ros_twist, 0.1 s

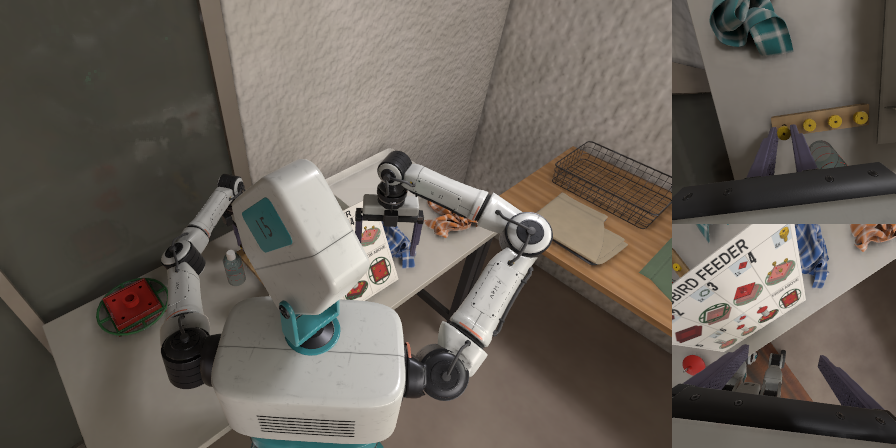R 413 -151 299, 0 0 -100, 0 -100 0, 128. L 632 306 58, 0 0 -100, -74 -68 0, 24. Base. Camera -359 -70 1120, 72 4 -69, 6 -100 0

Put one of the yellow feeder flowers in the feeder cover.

right_twist: {linear: {x: 0.000, y: 0.000, z: 0.000}, angular: {x: 0.00, y: 0.00, z: 0.00}}
right_gripper: {position: 0.128}
left_twist: {linear: {x: 0.001, y: 0.001, z: 0.057}, angular: {x: 0.00, y: 0.00, z: 0.00}}
left_gripper: {position: 0.000}
cmd_vel: {linear: {x: 0.000, y: 0.000}, angular: {z: 0.00}}
